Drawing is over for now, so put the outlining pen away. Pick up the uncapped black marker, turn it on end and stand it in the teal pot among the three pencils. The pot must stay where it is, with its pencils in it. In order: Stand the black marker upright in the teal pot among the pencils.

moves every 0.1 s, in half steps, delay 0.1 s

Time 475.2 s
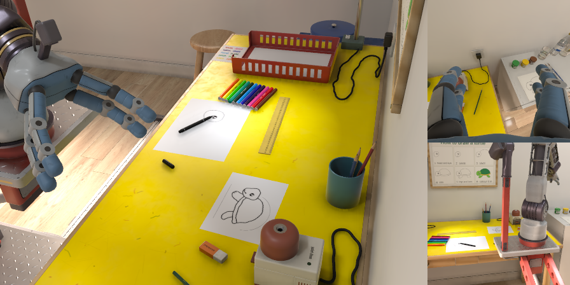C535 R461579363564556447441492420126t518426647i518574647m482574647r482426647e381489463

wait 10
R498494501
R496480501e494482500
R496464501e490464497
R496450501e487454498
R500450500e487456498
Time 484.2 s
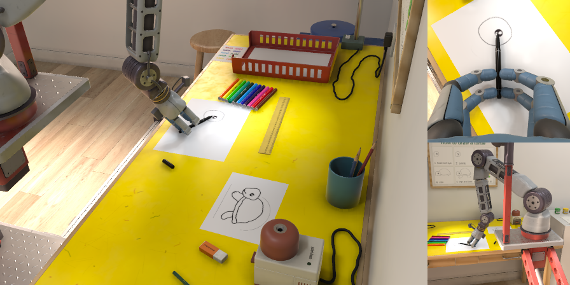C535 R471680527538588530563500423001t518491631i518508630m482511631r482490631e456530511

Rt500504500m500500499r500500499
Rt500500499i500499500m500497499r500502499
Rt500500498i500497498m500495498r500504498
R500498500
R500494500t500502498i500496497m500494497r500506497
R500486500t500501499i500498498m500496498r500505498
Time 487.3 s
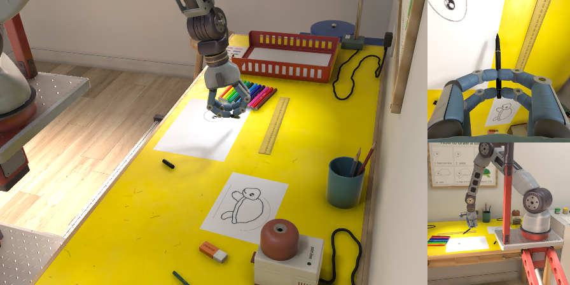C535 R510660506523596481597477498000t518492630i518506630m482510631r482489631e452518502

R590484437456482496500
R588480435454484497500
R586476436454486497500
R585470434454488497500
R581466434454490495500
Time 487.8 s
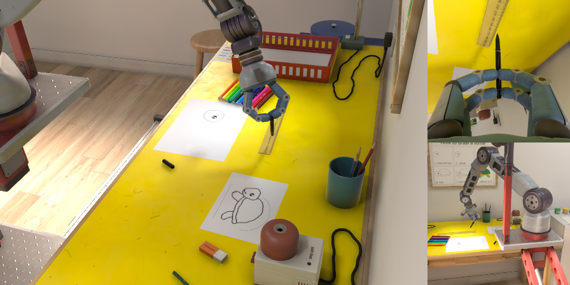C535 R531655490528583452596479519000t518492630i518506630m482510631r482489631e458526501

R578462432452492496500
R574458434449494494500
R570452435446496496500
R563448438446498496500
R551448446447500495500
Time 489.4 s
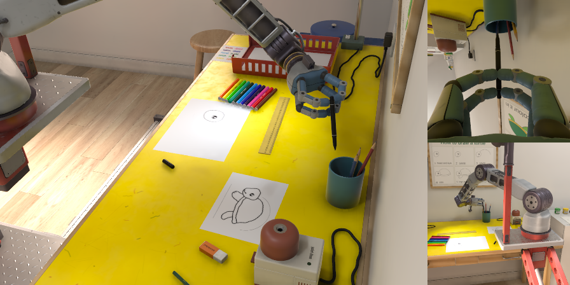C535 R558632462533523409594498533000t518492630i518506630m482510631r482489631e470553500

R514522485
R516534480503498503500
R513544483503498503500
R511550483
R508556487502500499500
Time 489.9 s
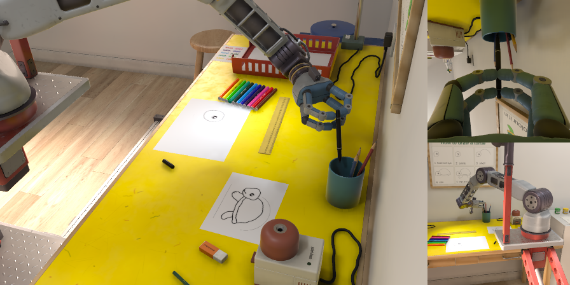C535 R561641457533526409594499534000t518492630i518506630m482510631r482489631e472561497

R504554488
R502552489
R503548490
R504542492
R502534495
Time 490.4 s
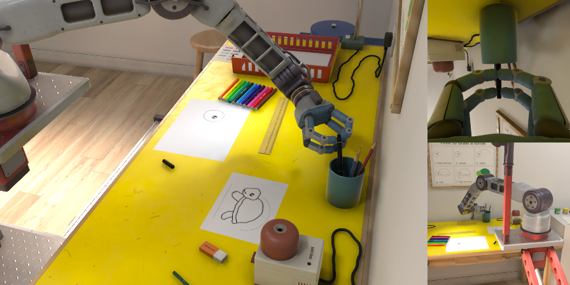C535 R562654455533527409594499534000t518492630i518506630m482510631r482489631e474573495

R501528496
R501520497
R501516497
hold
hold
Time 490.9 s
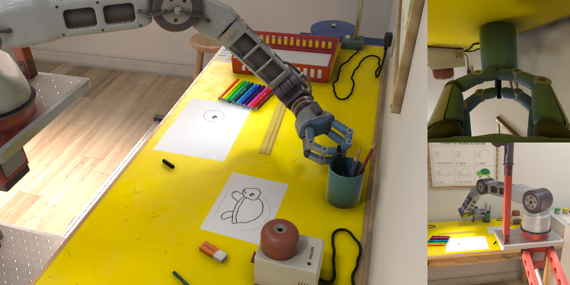C535 R563659454533527409594499534000t518492630i518506630m482511631r482489631e475578495

hold
Rt500500499i500500499m500497498r500503498
Rt500495500i500506500m500502499r500498499
Rt500489502i500512501m500507500r500493500
Rt500489501i500513501m500509500r500491500
Ri500510501
hold
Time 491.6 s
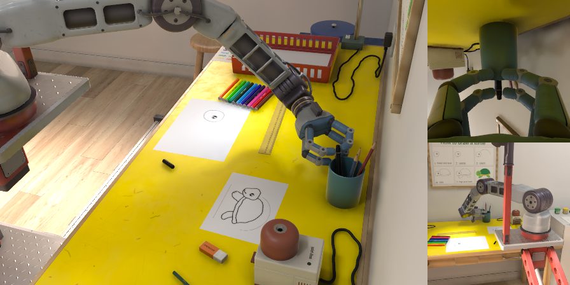C535 R563659454533527409594499534019t518482631i518517630m482517631r482483631e475577495

Rm500502500r500498500
hold
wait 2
R499498504
R496494512
R492486524
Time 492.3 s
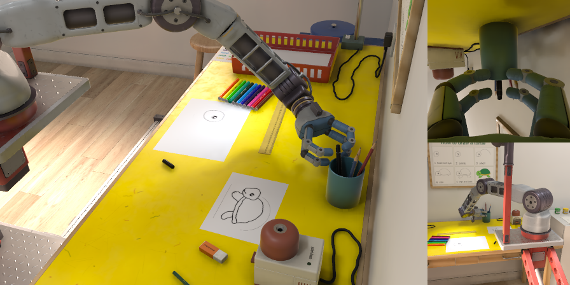C535 R563659454533527409594499534024t518480631i518520631m482520631r482480631e474577496

R487480534
R484474546
R479470556
R477464561
R477466561
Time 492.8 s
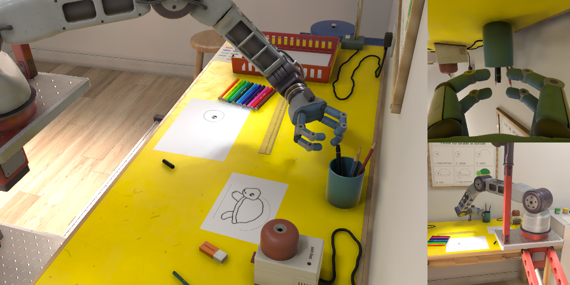C535 R559654464533527410594498534024t518480631i518520631m482520631r482480631e473571501

R482470553
R485478541
R492484524
hold
hold
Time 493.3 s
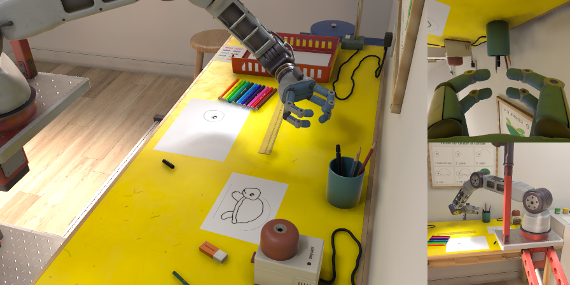C535 R555647476533527410594498534024t518480631i518520631m482520631r482480631e469564509

hold
R500500500
hold
hold
hold
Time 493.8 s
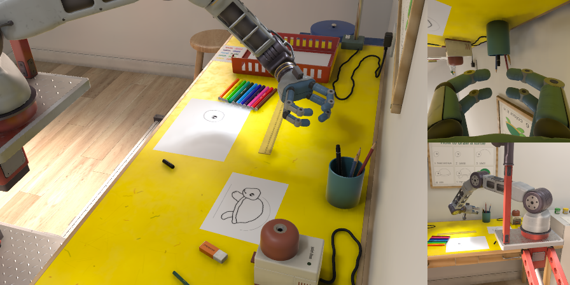C535 R555646477533527409594498534024t518480631i518520631m482520631r482480631e469564509

hold
hold
hold
hold
hold
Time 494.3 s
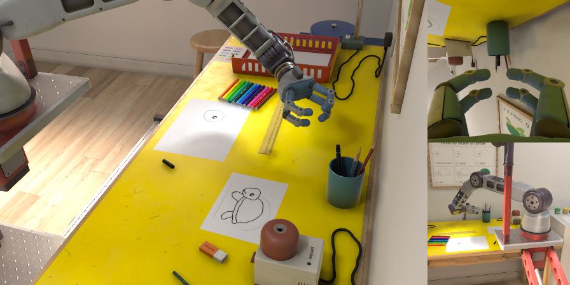C535 R555646477533527409594499534024t518480631i518520631m482520631r482480631e469564509

done
